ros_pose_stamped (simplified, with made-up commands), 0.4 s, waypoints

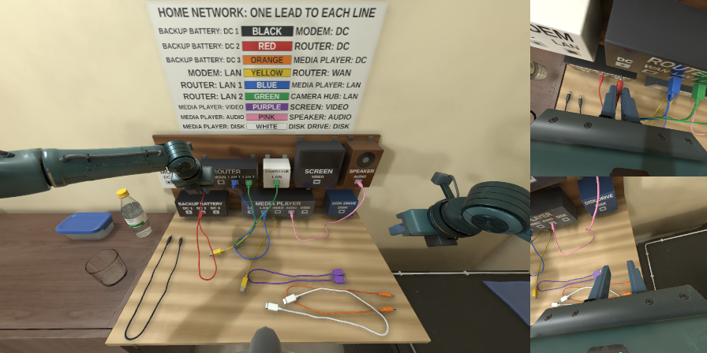R 424 -342 217, 50 0 -87, 0 -100 0, 30. L 605 206 204, 50 1 -87, 3 -100 0, 10. Base. Head 0 34. Camera 118 0 590, 83 0 -56, 0 -100 0
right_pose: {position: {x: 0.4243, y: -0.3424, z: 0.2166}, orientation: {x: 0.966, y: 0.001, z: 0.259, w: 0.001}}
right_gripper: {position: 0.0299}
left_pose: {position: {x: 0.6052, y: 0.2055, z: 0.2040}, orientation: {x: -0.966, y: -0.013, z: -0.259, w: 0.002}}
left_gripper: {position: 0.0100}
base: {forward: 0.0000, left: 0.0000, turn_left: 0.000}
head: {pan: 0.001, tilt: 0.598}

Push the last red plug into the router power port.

right_pose: {position: {x: 0.4245, y: -0.3424, z: 0.2168}, orientation: {x: 0.966, y: 0.001, z: 0.259, w: 0.001}}
left_pose: {position: {x: 0.6086, y: 0.2047, z: 0.2048}, orientation: {x: -0.966, y: -0.010, z: -0.259, w: 0.002}}
left_gripper: {position: 0.0000}
base: {forward: 0.0002, left: 0.0000, turn_left: 0.000}
